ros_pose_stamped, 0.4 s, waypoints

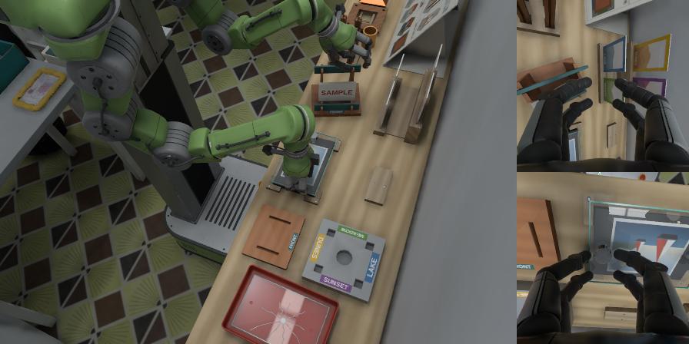R 409 -87 50, 5 0 -100, -11 99 0, 32, tips 18 -24 146, 18 24 147, -18 24 147, -18 -24 146. L 456 246 191, 49 29 -82, 86 -5 50, 32, tips 19 24 147, 18 -24 147, -18 -24 146, -18 24 146. Base. Camera 596 -561 986, -28 42 -86, 92 39 -11
right_pose: {position: {x: 0.4086, y: -0.0871, z: 0.0503}, orientation: {x: -0.053, y: 0.998, z: 0.000, w: 0.025}}
right_gripper: {position: 0.0319}
right_thumb: {thumb_x: 0.0181, thumb_y: -0.0242, thumb_z: 0.1465}
right_index: {index_x: 0.0184, index_y: 0.0237, index_z: 0.1466}
right_middle: {middle_x: -0.0184, middle_y: 0.0240, middle_z: 0.1465}
right_ring: {ring_x: -0.0184, ring_y: -0.0236, ring_z: 0.1465}
left_pose: {position: {x: 0.4561, y: 0.2456, z: 0.1912}, orientation: {x: 0.664, y: 0.685, z: 0.288, w: 0.082}}
left_gripper: {position: 0.0318}
left_thumb: {thumb_x: 0.0186, thumb_y: 0.0239, thumb_z: 0.1469}
left_index: {index_x: 0.0184, index_y: -0.0239, index_z: 0.1468}
left_middle: {middle_x: -0.0184, middle_y: -0.0237, middle_z: 0.1463}
left_ring: {ring_x: -0.0184, ring_y: 0.0236, ring_z: 0.1463}
base: {forward: 0.0000, left: 0.0000, turn_left: 0.000}

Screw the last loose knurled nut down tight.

right_pose: {position: {x: 0.3996, y: -0.0729, z: 0.0507}, orientation: {x: -0.507, y: 0.861, z: 0.013, w: 0.025}}
right_gripper: {position: 0.0320}
right_thumb: {thumb_x: 0.0181, thumb_y: -0.0245, thumb_z: 0.1465}
right_index: {index_x: 0.0184, index_y: 0.0241, index_z: 0.1466}
right_middle: {middle_x: -0.0184, middle_y: 0.0234, middle_z: 0.1467}
left_gripper: {position: 0.0320}
left_thumb: {thumb_x: 0.0184, thumb_y: 0.0247, thumb_z: 0.1473}
left_index: {index_x: 0.0184, index_y: -0.0236, index_z: 0.1467}
left_middle: {middle_x: -0.0184, middle_y: -0.0230, middle_z: 0.1464}
left_ring: {ring_x: -0.0184, ring_y: 0.0230, ring_z: 0.1463}
